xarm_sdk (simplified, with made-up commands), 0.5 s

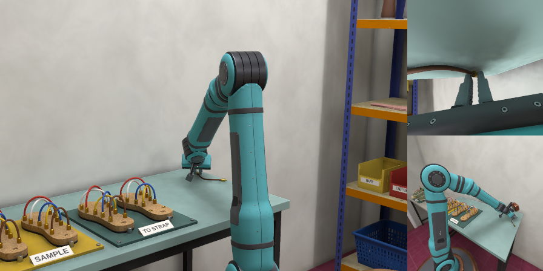R 714 -305 18, 59 -52 -62, 67 74 1, 11. Camera -980 1003 627, 77 -61 -21, -62 -79 1
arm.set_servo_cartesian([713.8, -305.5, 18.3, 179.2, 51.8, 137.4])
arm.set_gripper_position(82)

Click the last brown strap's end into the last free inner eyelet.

arm.set_servo_cartesian([715.1, -303.4, 19.2, 179.6, 52.0, 118.3])
arm.set_gripper_position(0)
